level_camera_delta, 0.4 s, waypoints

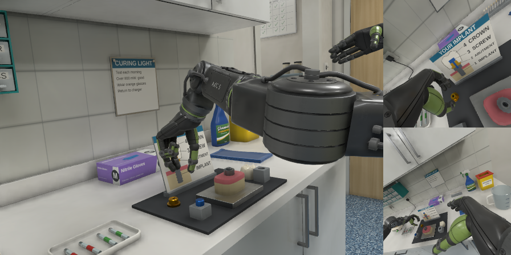R 459 -65 869, -75 45 -48, -53 2 85, 96, tips 15 -12 123, 21 106 124, 4 106 125, -13 107 122, -28 104 102. L -35 192 688, 1 100 -1, 79 -1 -62, 32, tips 15 -24 124, 24 -70 125, 6 -70 125, -10 -40 65, -21 -40 58. Camera 292, -1 14 99, 100 7 0

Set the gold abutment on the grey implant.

R501500500 L472536492500478501501t500500500i500500500m500500500r500500500l500501501
